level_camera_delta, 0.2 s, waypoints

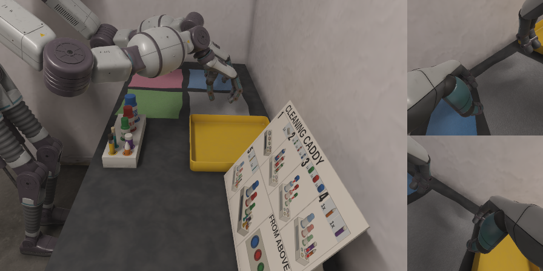R 101 521 1102, 1 100 1, 100 -1 5, 51, tips 22 20 153, 30 91 155, 6 92 154. L 89 529 1310, 0 100 1, -100 0 -6, 48, tips 22 -24 153, 30 -92 155, 6 -92 155. Base. Camera 611, 3 54 84, 100 -6 0

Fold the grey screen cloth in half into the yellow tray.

R501521500500500500489t501511499i500494499m500497499 L500521499500500500499t500500500i500500500m500500500 B500500500
